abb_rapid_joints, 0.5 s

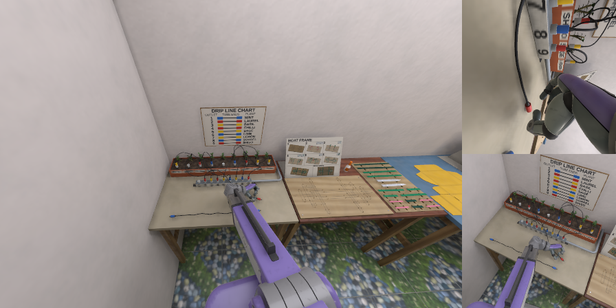R joints -4 66 82 -64 -71 44, 576 -149 31, -42 -64 -64, 84 -54 0, 10, tips 17 27 104, 18 68 105, 6 36 87, -9 31 78, -18 32 70. Torso joints 704. Base. Camera 39 152 893, 74 -17 -64, -23 -97 0
MoveAbsJ [-3.5,65.6,82.1,-63.9,-71.3,44.5], vmax, fine, tool0;
g_MoveTo 9.7;
Set_thumb [17.5,27.4,103.8];
Set_index [17.5,68.0,105.4];
Set_middle [5.8,36.2,86.8];
Set_ring [-8.9,31.5,78.2];
Set_little [-18.1,32.2,70.1];
Set_torso [703.8];
Set_base [0.0,0.0,0.0];

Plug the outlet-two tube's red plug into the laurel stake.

MoveAbsJ [-2.4,64.2,79.6,-64.6,-69.6,45.3], vmax, fine, tool0;
Set_thumb [17.5,27.8,103.4];
Set_index [17.8,67.3,105.0];
Set_middle [5.6,36.3,86.9];
Set_ring [-9.1,31.3,78.3];
Set_little [-17.9,32.6,70.6];
Set_base [0.0,-0.2,0.0];
